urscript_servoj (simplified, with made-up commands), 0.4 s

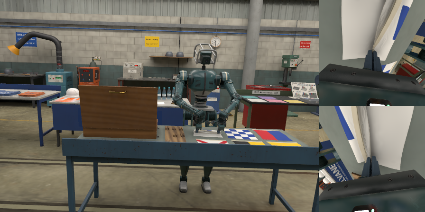R joints 55 11 -73 53 77 -100 -50, 429 -95 17, -51 0 -86, 86 0 -51, 3. L joints 62 11 -85 49 88 -95 -52, 446 97 21, -50 0 -87, -87 0 50, 2. Torso joints 483. Base. Camera 2496 -443 663, -98 0 -20, -1 100 3
right: servoj([0.9569, 0.1927, -1.2689, 0.9221, 1.3358, -1.7531, -0.8709])
right: rq_move(249)
left: servoj([1.0762, 0.1863, -1.4860, 0.8532, 1.5326, -1.6518, -0.9089])
left: rq_move(250)
set_torso([0.483])
set_base([0.000, 0.000, 0.0000])

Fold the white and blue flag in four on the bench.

right: servoj([0.9750, 0.1682, -1.2664, 0.8654, 1.3343, -1.7574, -0.9017])
right: rq_move(243)
left: servoj([1.0952, 0.1297, -1.4801, 0.7307, 1.5293, -1.6667, -0.9748])
left: rq_move(255)
